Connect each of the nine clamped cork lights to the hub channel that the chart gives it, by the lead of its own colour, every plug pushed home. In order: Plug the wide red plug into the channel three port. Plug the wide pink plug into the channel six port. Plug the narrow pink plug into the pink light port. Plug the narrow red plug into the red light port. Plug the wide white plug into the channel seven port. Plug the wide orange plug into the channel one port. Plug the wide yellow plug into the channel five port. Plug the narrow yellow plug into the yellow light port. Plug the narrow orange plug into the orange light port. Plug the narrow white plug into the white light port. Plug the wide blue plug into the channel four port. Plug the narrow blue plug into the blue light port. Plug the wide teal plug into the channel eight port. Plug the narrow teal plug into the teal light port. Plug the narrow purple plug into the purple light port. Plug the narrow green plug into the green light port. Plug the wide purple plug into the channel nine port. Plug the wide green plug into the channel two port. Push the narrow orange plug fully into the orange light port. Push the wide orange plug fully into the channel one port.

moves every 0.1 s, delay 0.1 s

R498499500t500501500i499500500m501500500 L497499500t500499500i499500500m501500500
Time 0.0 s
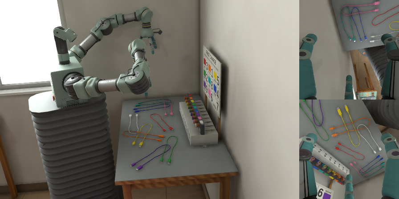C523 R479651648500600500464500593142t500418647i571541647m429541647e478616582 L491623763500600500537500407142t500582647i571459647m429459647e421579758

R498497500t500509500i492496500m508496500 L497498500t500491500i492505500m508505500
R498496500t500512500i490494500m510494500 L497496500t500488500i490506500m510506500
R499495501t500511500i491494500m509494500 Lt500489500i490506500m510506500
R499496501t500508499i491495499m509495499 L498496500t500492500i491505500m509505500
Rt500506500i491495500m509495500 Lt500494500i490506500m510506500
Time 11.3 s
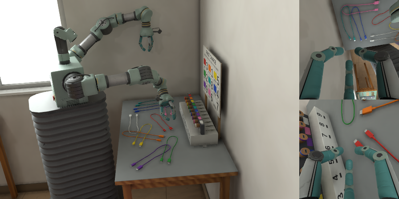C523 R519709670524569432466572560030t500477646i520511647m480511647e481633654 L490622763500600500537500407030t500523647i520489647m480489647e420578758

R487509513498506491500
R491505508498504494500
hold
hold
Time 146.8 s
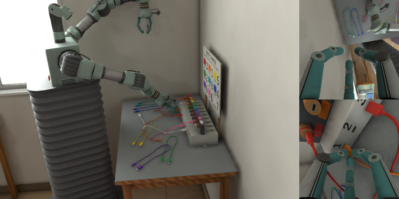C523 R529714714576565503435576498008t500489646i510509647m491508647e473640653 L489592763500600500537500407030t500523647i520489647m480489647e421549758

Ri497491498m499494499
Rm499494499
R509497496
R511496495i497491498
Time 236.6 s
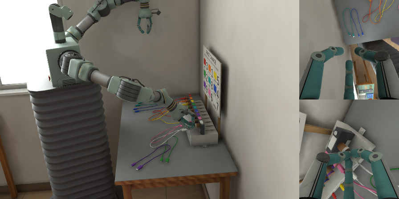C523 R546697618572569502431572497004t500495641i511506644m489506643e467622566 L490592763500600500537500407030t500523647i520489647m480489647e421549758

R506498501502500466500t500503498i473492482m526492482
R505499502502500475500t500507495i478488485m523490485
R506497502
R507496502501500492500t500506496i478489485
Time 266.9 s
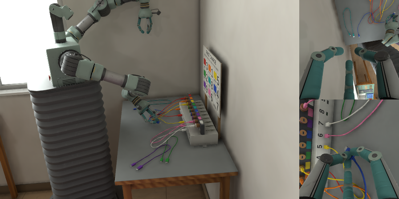C523 R499709666569563464445578530004t500497644i513503645m486504645e479640626 L490592763500600500537500407030t500523647i520489647m480489647e421548758

R533493501499467495500t500503498e510479467
R535496505498467495500
R539499509498469496500m518496490
R540505513499476497500t500503499i482496490e505486488
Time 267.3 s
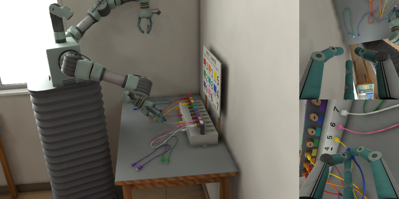C523 R510708667580559489442581509004t500497644i513503645m486504645e482633617 L490592763500600500537500407030t500523647i520489647m480489647e421548758

R541509517499484498500e502495498
R537512521500491499500
R530512523
R521509521t500502499
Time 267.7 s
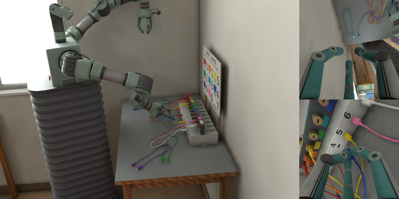C523 R523711672582557503443582498004t500497644i513503645m487504645e482633618 L490592763500600500537500407030t500523647i520489647m480489647e421548758

R514506516
R507502510i481496490
Rt500508496i484495492m515495493
hold
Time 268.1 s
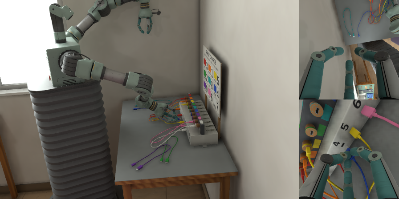C523 R528714677582557504443582497004t500497644i513504645m487504645e482633622 L490592763500600500537500407030t500523647i520489647m480489647e421548758

hold
Rt500507496m516495492
hold
R500498500500500499500
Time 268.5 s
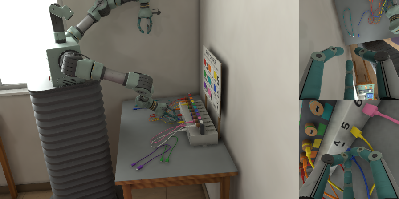C523 R528714678582557504443582498004t500499644i513504645m486504645e482633622 L490592763500600500537500407030t500523647i520489647m480489647e421548758

R503498500500500498500m516494492
R506498501500500496500
R508498500
R507499500
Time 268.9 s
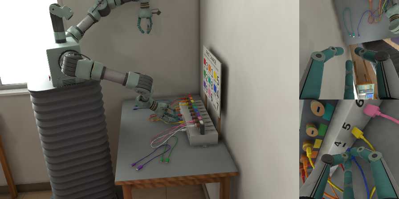C523 R529713678583555504445583498004t500499644i513504645m486504645e482634623 L490592763500600500537500407030t500523647i520489647m480489647e421548758

R506499500i483494491
R505499500
R504498500
R504498500
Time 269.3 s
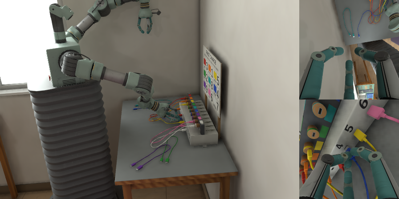C523 R531714678584554504446584498004t500499644i513504645m486504645e482634623 L490592763500600500537500407030t500523647i520489647m480489647e421548758

hold
R503498500
hold
hold
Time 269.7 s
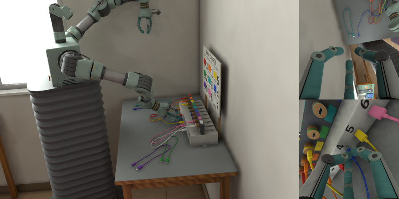C523 R532714678584555504445584497003t500499644i513504645m486504645e482634623 L490592763500600500537500407030t500523647i520489647m480489647e421548758

R504498499t500508494i481492489m519493489
R505498500t500511492i477490486m523490486
R506498500t500512492i476489485
R506498500m523490486
hold
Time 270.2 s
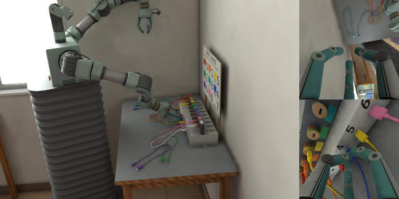C523 R533714678584555504445584497002t500502641i512503645m488502644e482634624 L490592763500600500537500407030t500523647i520489647m480489647e421548758

Rt500506496i478491486m521492487
R502498499t500498500i484494491m515495492
R500498499500500500500t500485505i496501498m503502498
R495499499500501503500t500478507i505506502m495507502
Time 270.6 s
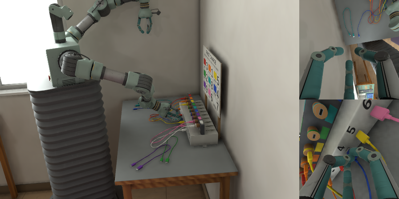C523 R533714678584555504445584497003t500505639i512502645m488500644e482634624 L490592763500600500537500407030t500523647i520489647m480489647e421548758

R491499499500501506500i506507502m493508503
R486499500500501509500t500482506m494507503
R485499500499501510500t500501502i496501501m503502501
R488499500i495500500
